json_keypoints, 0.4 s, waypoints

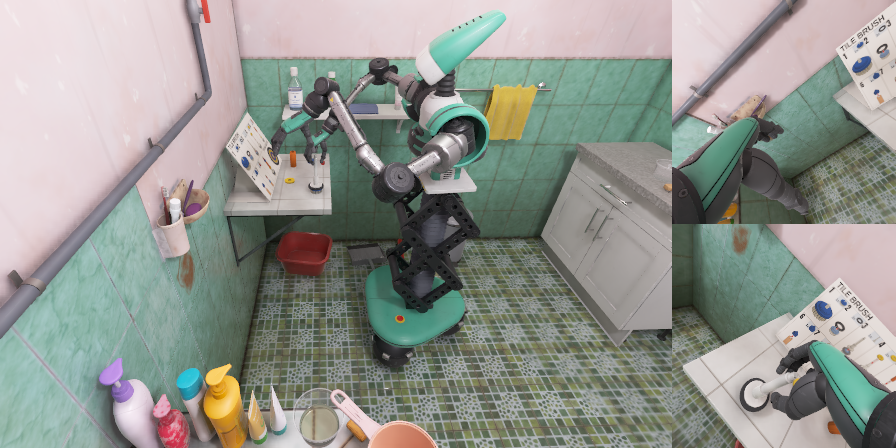R 481 -169 975, 1 3 -100, 94 33 2, 27, tips 15 26 124, 24 68 125, 6 68 125, -10 40 66, -21 39 59. L 537 203 1195, 0 0 -100, -100 0 0, 96, tips 15 12 123, 21 -106 124, 4 -106 125, -13 -107 122, -28 -104 102. Base. Camera 435 1240 1660, -2 -81 -59, -100 2 1
{"right": {"points": [480.7, -172.7, 1094.5, 459.1, -176.8, 974.2, 503.8, -161.1, 975.0], "thumb": [15.4, 25.8, 124.1], "index": [24.0, 67.9, 125.1], "middle": [5.8, 68.4, 125.0], "ring": [-9.7, 40.2, 65.6], "little": [-21.3, 39.0, 58.9]}, "left": {"points": [537.8, 202.8, 1315.3, 479.3, 202.7, 1195.5, 595.3, 202.7, 1195.1], "thumb": [15.1, 12.0, 123.1], "index": [21.1, -105.7, 124.2], "middle": [4.0, -106.2, 125.3], "ring": [-12.5, -106.9, 121.5], "little": [-28.1, -104.4, 102.2]}, "base": [0.0, 0.0, 0.000]}

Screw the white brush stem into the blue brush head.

{"right": {"points": [484.9, -177.1, 1094.5, 468.2, -191.1, 974.1, 498.6, -154.9, 975.0], "thumb": [15.5, 25.8, 124.1], "index": [24.1, 67.5, 125.0], "middle": [5.8, 69.1, 125.0], "ring": [-9.7, 40.1, 65.3], "little": [-21.2, 39.1, 59.1]}, "left": {"points": [538.0, 203.2, 1314.6, 479.7, 203.1, 1194.7, 595.7, 203.2, 1194.5]}, "base": [-0.2, -0.1, 0.000]}
